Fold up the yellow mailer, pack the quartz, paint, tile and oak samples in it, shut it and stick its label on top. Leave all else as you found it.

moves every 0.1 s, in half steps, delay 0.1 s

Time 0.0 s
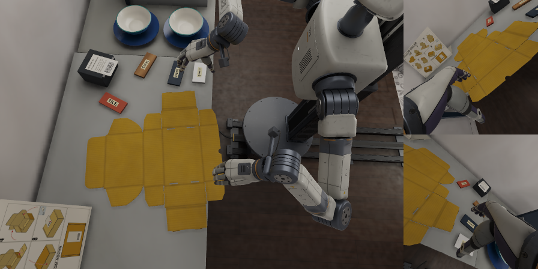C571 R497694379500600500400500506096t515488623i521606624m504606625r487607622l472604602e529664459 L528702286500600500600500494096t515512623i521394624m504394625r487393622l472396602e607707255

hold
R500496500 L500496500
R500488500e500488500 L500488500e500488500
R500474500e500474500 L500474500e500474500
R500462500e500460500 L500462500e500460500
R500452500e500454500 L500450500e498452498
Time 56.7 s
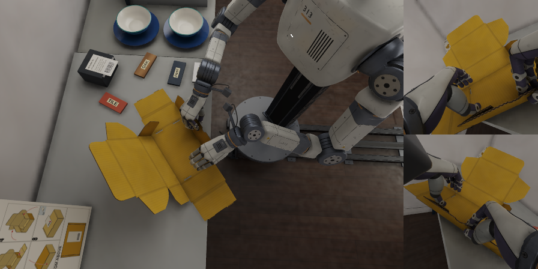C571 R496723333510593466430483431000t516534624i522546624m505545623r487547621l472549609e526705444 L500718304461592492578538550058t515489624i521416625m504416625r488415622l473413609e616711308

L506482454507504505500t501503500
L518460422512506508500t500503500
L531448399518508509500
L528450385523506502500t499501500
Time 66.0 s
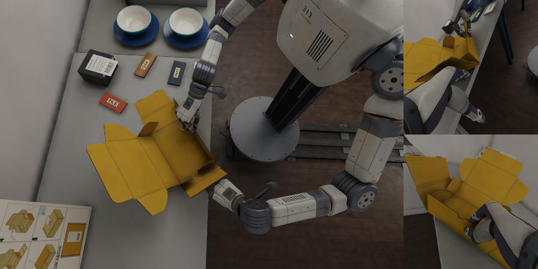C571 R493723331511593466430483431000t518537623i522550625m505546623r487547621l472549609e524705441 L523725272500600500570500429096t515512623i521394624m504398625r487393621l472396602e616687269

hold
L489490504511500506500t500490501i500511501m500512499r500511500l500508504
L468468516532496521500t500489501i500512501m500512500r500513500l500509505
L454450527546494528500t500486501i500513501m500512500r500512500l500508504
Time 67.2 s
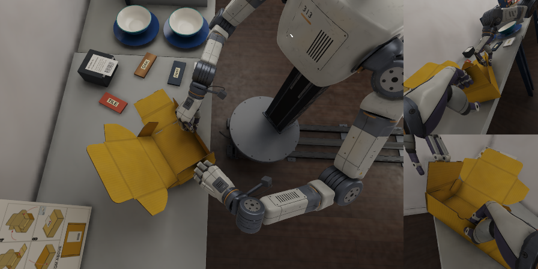C571 R493723331511594466430483431000t518537623i522550625m505546623r487547621l472549609e524705441 L508707287481594529566534434047t515485625i521423626m504424625r487422622l473419609e608690273

L471512530487512496500t500498500i500501500m500499500l500501500
L474522527489510496500i500499500m499496501
L478530522489508496500m499495502
Rt500517493i498488495m500497498 L481534518491506496500i500495500m500498500
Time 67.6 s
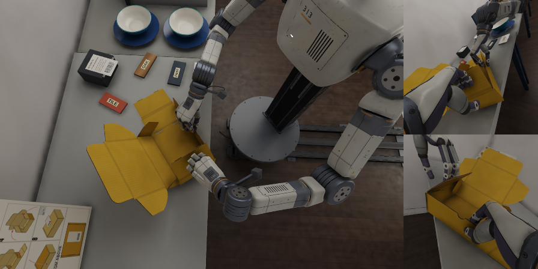C571 R493723331510594466430483431000t518537623i522550625m505546623r487547621l472549609e524705441 L504708292485596523562527426042t515482624i521427625m504424625r488423622l473421609e600689274

Rt500502500i500499500m500499500 L484534513493506497500i500495501
Rt500498500i500502500m500502500r500502500l500502500 L487526506495504497500i500495501
R502518498t499496500i500503501m500504500r500505500l500504500 L492518501t500501500i500494501
R500504498t498491500i500511500m501514502r499516501l500511500 L496516501m500498501
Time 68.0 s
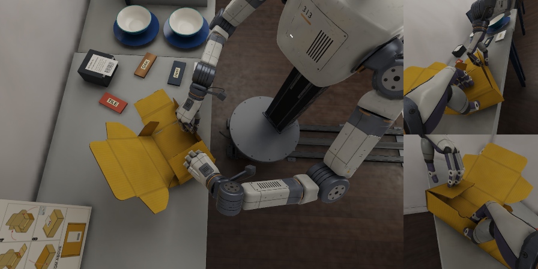C571 R493725331511594467430484431000t519535623i523551626m506548624r487548621l472550609e524705442 L501712294487597520559523423042t515483625i522426625m504424625r488423622l473421609e597689276

R500496500t497482500i499523499m500517501r499518500l499518501 Li499493501
R498490498t498488501i499520498m499515501r501513500 Li499493501
R498486498t498497501i498510499m498510500r501509500l500509500
R498464498i499501500l501507499
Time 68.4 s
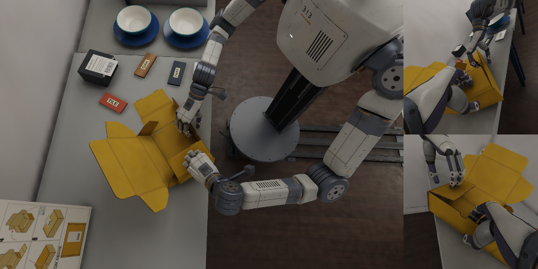C571 R493724331511594467430484431034t516520624i522572625m505566625r487566621l471568610e524705441 L501712295487597520559523423045t515483625i521424625m504422625r488423622l473421609e597689276

R498426498i499498500m499503500
R492410501504494501500l501503500
R481426507515480505500i500499500r500501500
R468454514526462510500 Lm499501501
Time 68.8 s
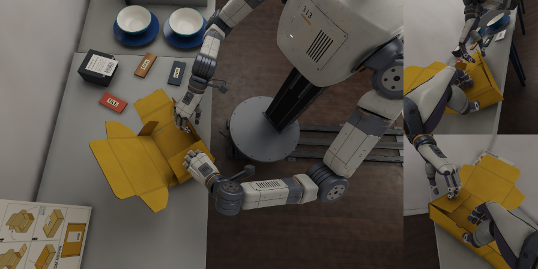C571 R492710331511595469432485429033t515523625i521571625m504570625r487570622l472573609e519703439 L501712295487597520559523423046t515483625i521423625m504422625r488423622l473421609e597689276

R455476518535446512500
R445486520537436514500
R438492519535428514500 Lm500501501
R433494514524424512500
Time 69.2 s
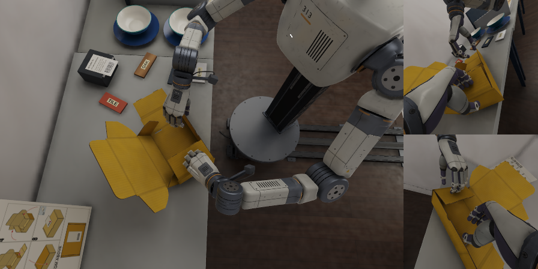C571 R484705336508600496463499407032t515523625i521570625m504570625r487571622l472573609e502691436 L501712295487597520559523423046t515483625i521422626m504423625r488423622l473421609e597689276

R424498506511420506500
R418500494502418498500 Li500498500
R412502483495418495500
R414502475493420493500 Li501499500
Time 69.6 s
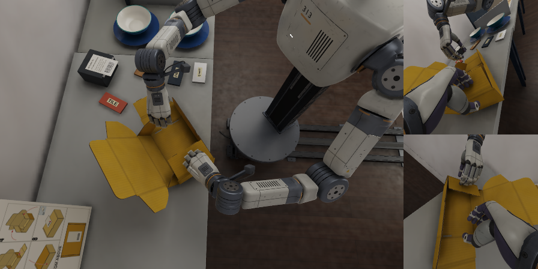C571 R469704337504600507516506402032t515523625i521570625m504570625r487571622l472573609e491680430 L501712295487597519559523423046t515483625i521421626m504423625r488423622l473421609e597689276

R418504474493426493500
R435504479495442495500 Li501500500
R463504488498468498500 Li500501500
hold
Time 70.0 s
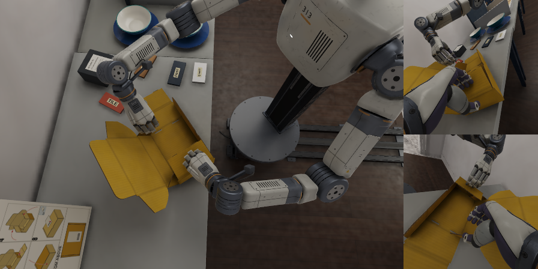C571 R455705332506600505558500418032t515523625i521570625m504570625r487571622l472573609e485668412 L501712295487597520559524423046t515483625i521421626m504424625r488423622l473421609e597689276

Li500502500
hold
Li500503500
Lm499499501
hold
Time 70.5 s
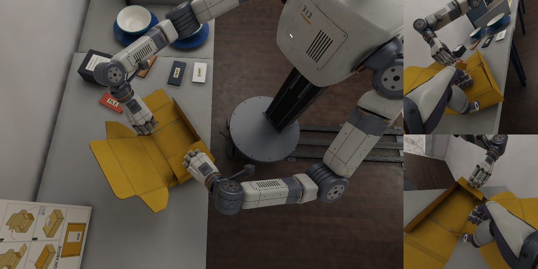C571 R454705332506600505560500420032t515523625i521570625m504570625r487571622l472573609e485667409 L501712295487597520559524423046t515483625i521421626m504424625r488423622l473421609e597689276

R498504498 Li500504499
Lm499498500
R497504496
hold
Lm500498501
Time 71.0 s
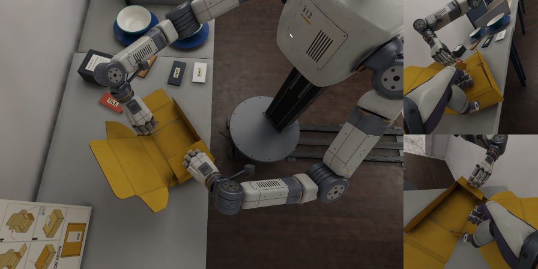C571 R454705332506600505559500420032t515523625i521570625m504570625r487571622l472573609e485667409 L501712295487597520559523423045t515483625i521424625m504423625r488423622l473421609e597689276

R498504500500500498500t500504500i500497500m500497500r500496500l500497500
R487524498505500493500t500506500i500496500m500495500r500495500l500495500
R477550496510500486500i500496500r500495500l500495500 Li500501501m500499502
R477564496511498484500t500505500i500496500m500495500r500495500l500495500
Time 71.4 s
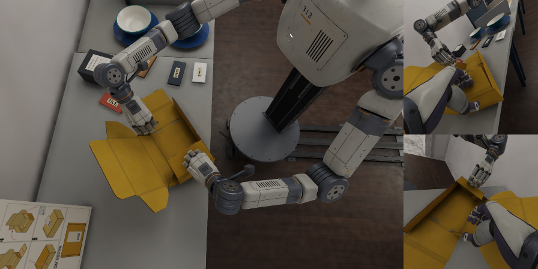C571 R454706332507600505559500420027t515526625i521568625m504568625r487568622l472570609e485666407 L501712295487597519559523423045t515483625i521424625m504423625r488423622l473421609e597689276

R490562502t500504500i500496500m500495500r500495500l500495500
R501548506504500497500t500504500i500496500m500495500r500495500l500495500 Lm500498501
R501530506t500505500i500496500m500495500r500495500l500494500
R500512502t500505500i500496500m500495500r500495500l500494500
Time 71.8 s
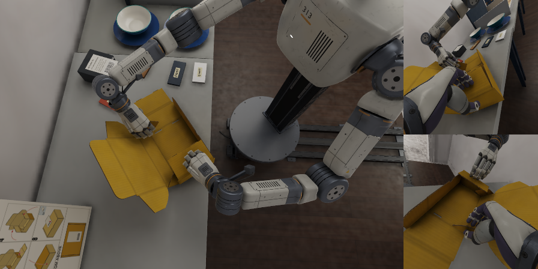C571 R452718332515598511560500420016t515532625i521563625m504561625r487562622l472564609e486664398 L501712295487597520559524423045t515483625i521424626m504423625r488423622l473421609e597689276

Rt500505500i500495500m500495500r500495500l500494500
Rt500505500i500495500m500495500r500495500l500494500
Rt500505500i500495500m500495500r500494500l500495500
Rt499500500i500495500m500495500r500499500l501498500 Li499501500
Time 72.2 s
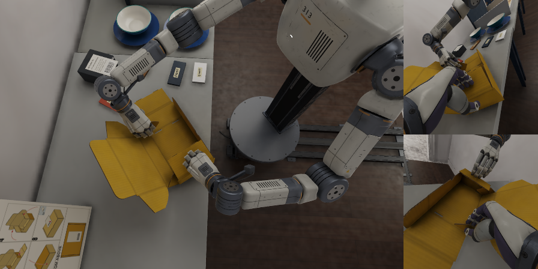C571 R452719333514598511560500420004t516537625i521557625m504555625r487556622l472556610e487665398 L501712295487597520559524423045t515483625i521424626m504423625r488423622l473421609e597689276

Ri500495500m500500499l501500499
Rt501514495i500496498m500497498r501496498l501498499 Li499500499
R498504500498500500500t503528489i499491495m501495497
R502504502495500507500t505537482i499486492m501490495r501494498l500498500
